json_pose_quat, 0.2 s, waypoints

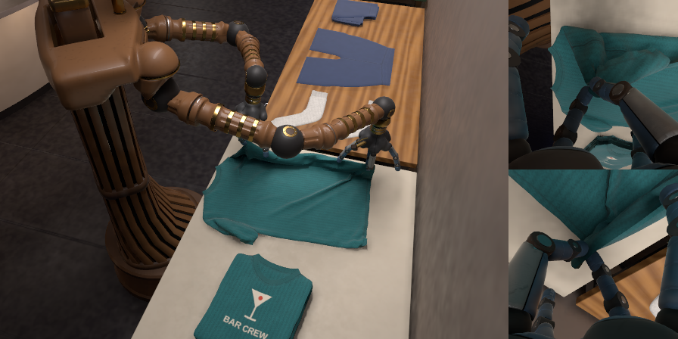R 822 -492 893, 0 0 -100, 57 82 0, 1, tips 0 -23 176, 116 0 177, 0 -3 176, -115 0 177. L 396 -235 957, -17 -7 -98, 93 32 -18, 0, tips 0 6 180, 114 0 178, -1 -14 182, -114 0 178. Base. Camera -85 -1454 2131, 27 64 -72, 92 -39 0
{"right": {"position": [0.822, -0.492, 0.893], "rotation": [0.000, 0.297, 0.955, 0.000], "gripper": 0.001, "thumb": [0.000, -0.023, 0.176], "index": [0.116, 0.000, 0.177], "middle": [0.000, -0.003, 0.176], "ring": [-0.115, 0.000, 0.177]}, "left": {"position": [0.396, -0.235, 0.957], "rotation": [0.049, -0.578, -0.811, 0.078], "gripper": 0.000, "thumb": [0.000, 0.006, 0.180], "index": [0.114, 0.000, 0.178], "middle": [-0.001, -0.014, 0.182], "ring": [-0.114, 0.000, 0.178]}, "base": [0.000, 0.000, 0.000]}

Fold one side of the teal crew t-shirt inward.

{"right": {"position": [0.816, -0.501, 0.887], "rotation": [-0.001, 0.297, 0.955, -0.001], "gripper": 0.000, "thumb": [0.000, -0.004, 0.164], "index": [0.115, 0.000, 0.177], "middle": [-0.001, -0.032, 0.151], "ring": [-0.116, 0.000, 0.177]}, "left": {"position": [0.383, -0.251, 0.948], "rotation": [0.054, -0.563, -0.820, 0.089], "thumb": [0.000, -0.009, 0.171], "index": [0.114, 0.000, 0.177], "middle": [0.000, 0.010, 0.167], "ring": [-0.115, 0.000, 0.177]}}
